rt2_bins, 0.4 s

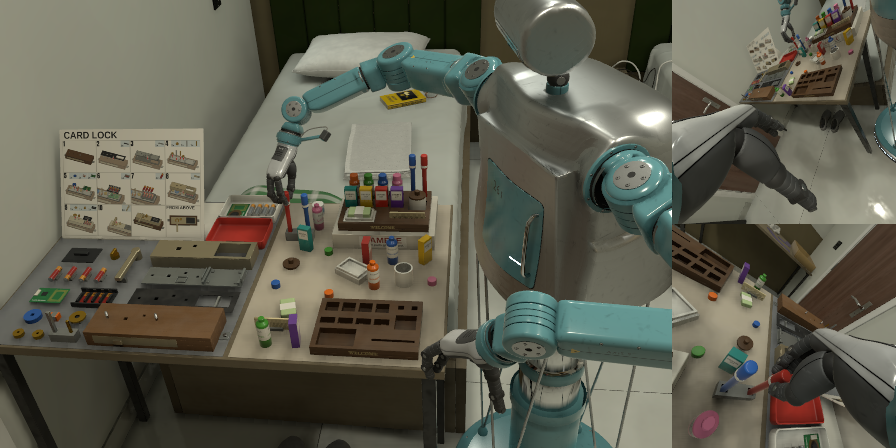R 453 -544 929, 0 0 -100, 81 58 0, 11, tips 15 31 124, 24 57 126, 6 58 125. L 376 305 1045, 0 0 -100, -47 88 0, 96, tips 15 12 123, 21 -106 124, 4 -106 125. Base. Camera 728 971 1854, -21 -80 -55, -95 31 -9

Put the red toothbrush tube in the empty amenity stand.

0 124 138 172 129 127 134 255 128 128 128 128 128 128 128 127 128 128 128 128 128 128 128 0 128 128 128 128 128 128 128 128 128 128 128 128
